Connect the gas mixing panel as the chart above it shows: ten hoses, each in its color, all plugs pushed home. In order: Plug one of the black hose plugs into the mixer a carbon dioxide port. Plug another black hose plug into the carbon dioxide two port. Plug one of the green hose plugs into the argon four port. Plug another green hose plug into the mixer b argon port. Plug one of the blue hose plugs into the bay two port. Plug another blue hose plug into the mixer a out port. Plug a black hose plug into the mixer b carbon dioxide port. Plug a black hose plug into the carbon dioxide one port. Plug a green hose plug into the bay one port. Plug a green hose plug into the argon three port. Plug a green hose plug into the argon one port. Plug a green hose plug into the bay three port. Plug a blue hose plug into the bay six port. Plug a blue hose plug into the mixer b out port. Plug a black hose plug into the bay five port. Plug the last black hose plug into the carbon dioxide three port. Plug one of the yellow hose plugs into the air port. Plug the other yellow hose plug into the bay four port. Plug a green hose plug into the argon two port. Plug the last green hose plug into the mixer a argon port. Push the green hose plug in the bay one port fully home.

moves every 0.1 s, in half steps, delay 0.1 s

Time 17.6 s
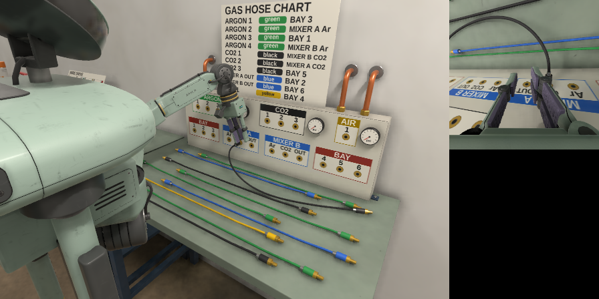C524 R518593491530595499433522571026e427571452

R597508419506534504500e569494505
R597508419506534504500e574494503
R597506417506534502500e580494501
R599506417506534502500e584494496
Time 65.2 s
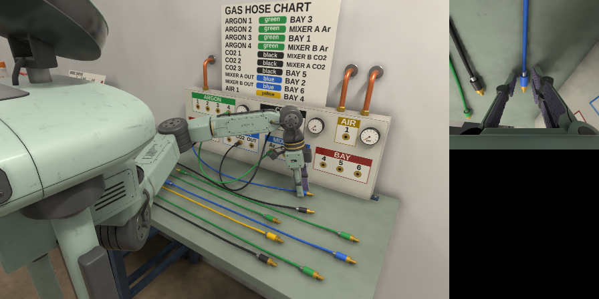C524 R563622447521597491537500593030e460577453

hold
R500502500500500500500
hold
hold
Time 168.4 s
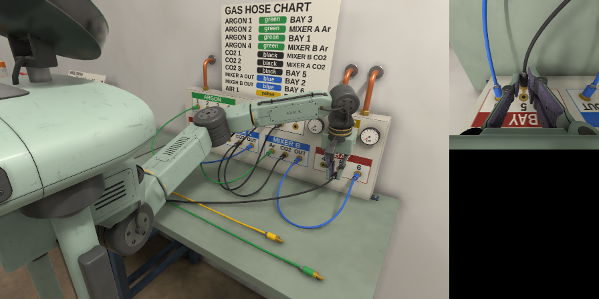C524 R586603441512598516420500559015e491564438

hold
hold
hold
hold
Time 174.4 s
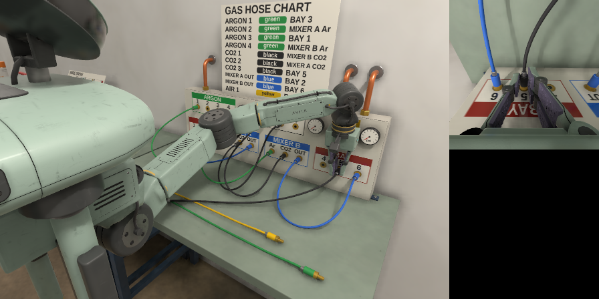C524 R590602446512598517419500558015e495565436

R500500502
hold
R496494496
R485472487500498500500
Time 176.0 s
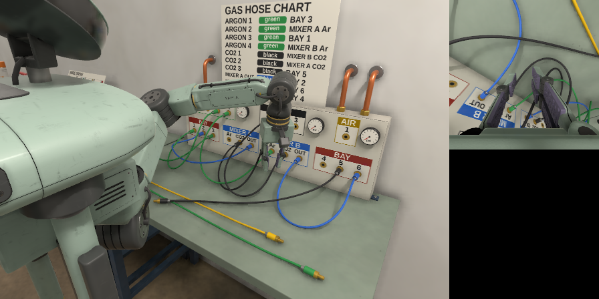C524 R532594440498598522401501483030e448553448

R369506495498444502500
R371506496498444502500
R373506496498446502500
R375506496498448502500e391496461
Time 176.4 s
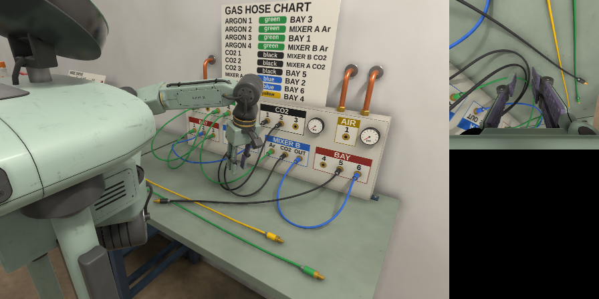C524 R506595439490598519415501448030e425552445

R373506494498446502500
R371506494498444502500
R371506494498446502500e387498427
R373506496498446502500e390496415
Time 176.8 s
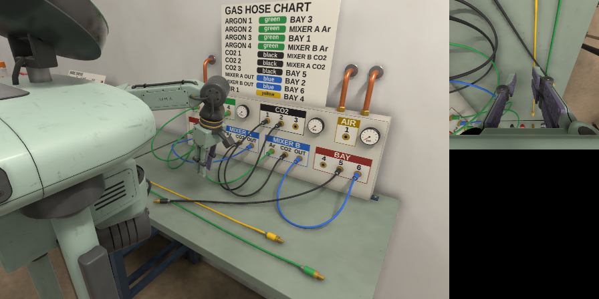C524 R481596438483598514440501420030e402552436

R373504494500446502500
R377506496500448502500e406514408
R381506496498450502500e417508399
R402504496498456502500e436506412
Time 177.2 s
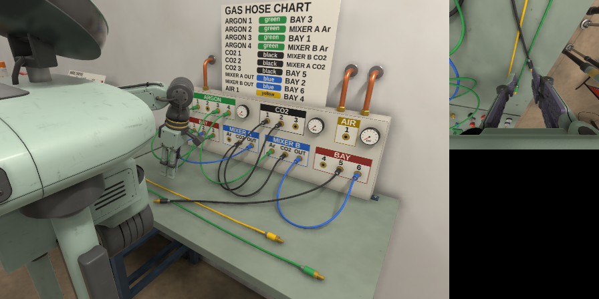C524 R455598437479598507473501404030e380553418

R428502497498468502500e456506435
R458502499500482502500
R476500500500490502500
hold
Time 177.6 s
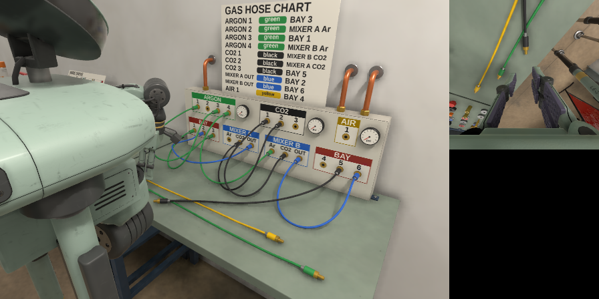C524 R440598436478598501496500400030e370555404

R496500500
hold
hold
hold
Re499518514
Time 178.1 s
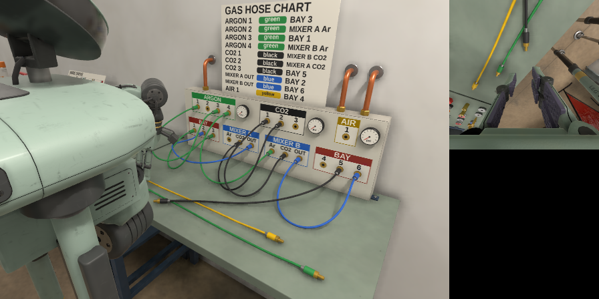C524 R438598436477597501498500400030e370555402

Re498532524
hold
hold
hold
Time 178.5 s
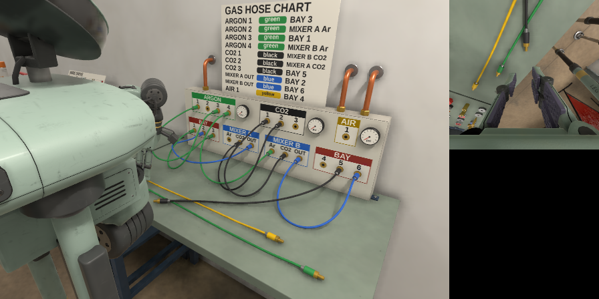C524 R438598436477597501498500400030e369559405

B500498500
B504492500
R502500500 B509484500
B513477501
B513477501
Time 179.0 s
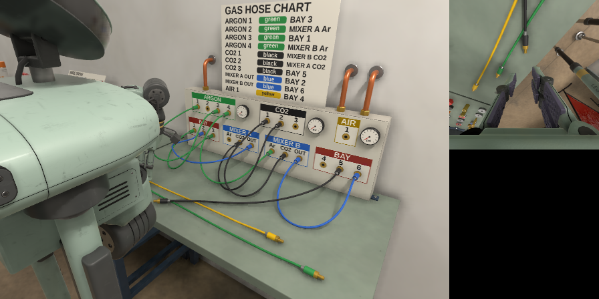C524 R441598435478597501498500400030e372559405

B509485501
hold
hold
hold
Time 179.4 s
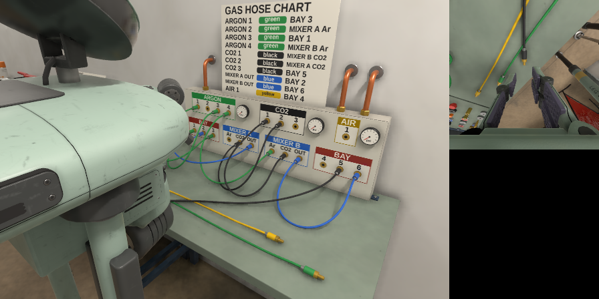C524 R449598435477597501498500400030e380559404

hold
hold
R508526499499498492494e493494480
R516552499499498482500e485488459
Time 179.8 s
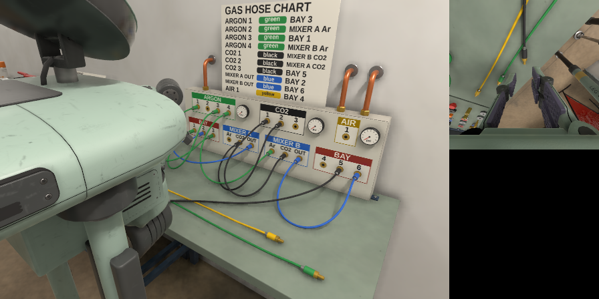C524 R448598435477597501498500400030e380559404

R518572499501498478500e479500455
R518576499501498478500e476530474
R514574499501498484500e479544489
R510564501499498488500
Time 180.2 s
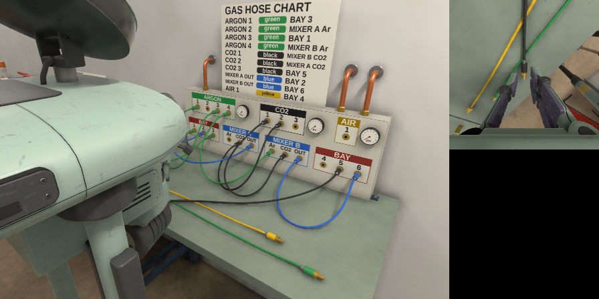C524 R452611435490599500500500400024e376560398

R504544500
R500526500
R500512500
R500504500
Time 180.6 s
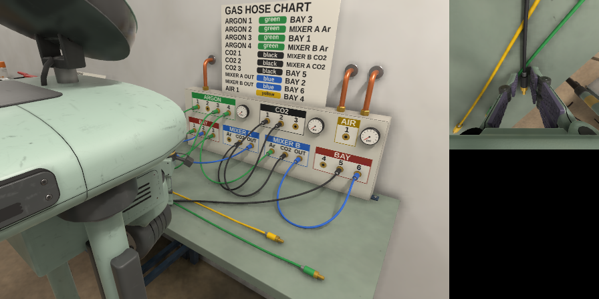C524 R453621435495600499500499400024e374566398

hold
R500500500502500500476
hold
R500500500500500500500
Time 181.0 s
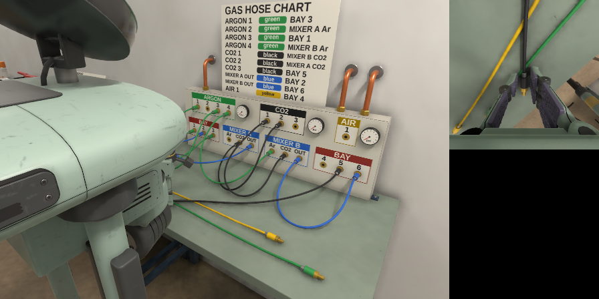C524 R453621435495600500500500400021e374566397

hold
hold
hold
hold
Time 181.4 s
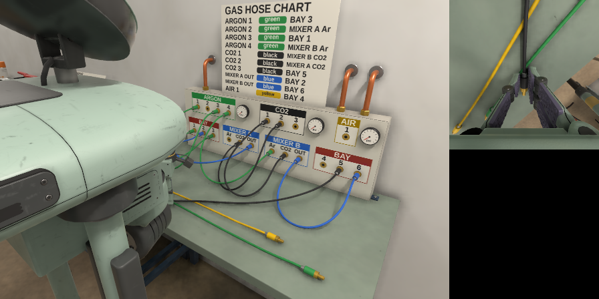C524 R453621435495600500500500400015e374566397

hold
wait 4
R500500502
hold
hold
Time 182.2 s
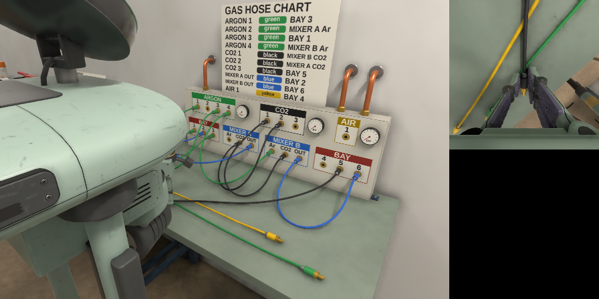C524 R453621435495600500500500400014e374566398

hold
R504468502500508500500
R512434503500518500500
R539414507500534500500
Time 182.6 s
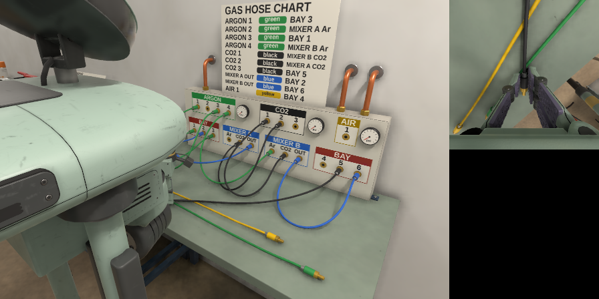C524 R453619435495600500499500400014e374566398

R567414514500550500500
R590422520498560500500
R602430523498564500500
R608438523500566500500e592464594
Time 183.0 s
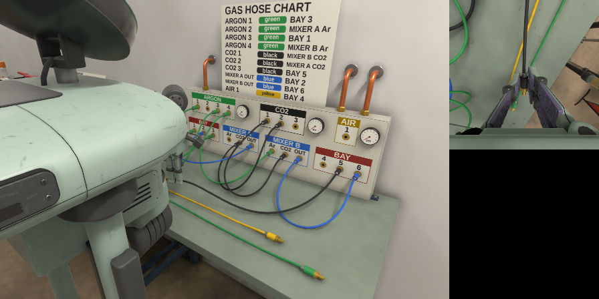C524 R462604437495600502473500404014e383559410

R610442525500566498500e596468584
R612442523500566498500e601476579
R612442525500566498500e607482573
R608446523502564498500
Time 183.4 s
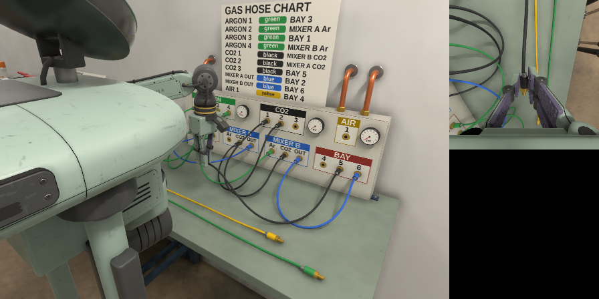C524 R487590443496600503429499430014e403553428

R610444523500564498500
R610444523500564498500
R608444525500564500500
R610444525502566500500e618484524
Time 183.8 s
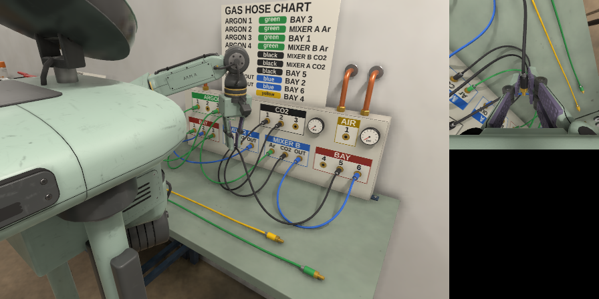C524 R509578447498600503405499468014e426550440

R610446525502566498500e619484514
R610456529502566498500e617490506
R607468535502566498500e614496500
R599496546502564498500e602506499
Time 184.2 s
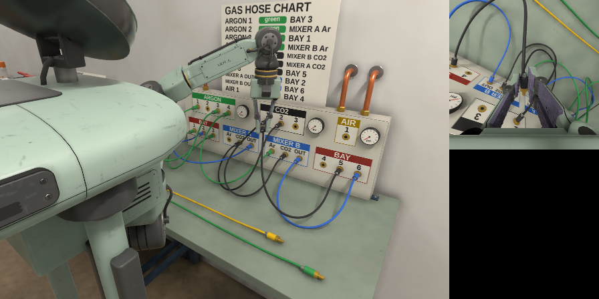C524 R532567453500600503401500515014e452547444

R590520554502560498500e590520502
R566540552502546498500e561526506
R537540540502528498500
R516530525502514498500
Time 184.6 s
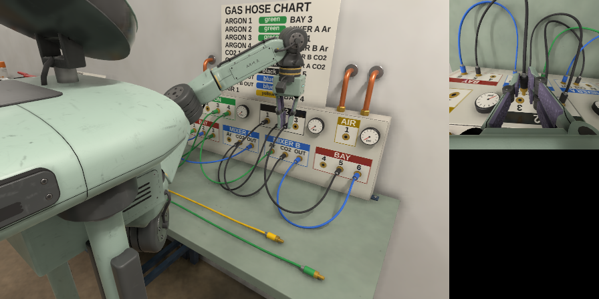C524 R550569462501600502415500553014e470550444

R507518514502506500500
R502508506
hold
hold
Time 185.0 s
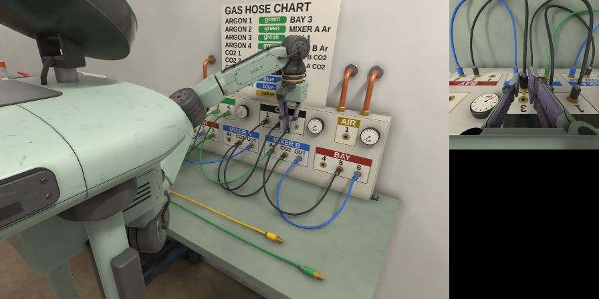C524 R552574465502600503419500559014e472552445

hold
hold
hold
hold
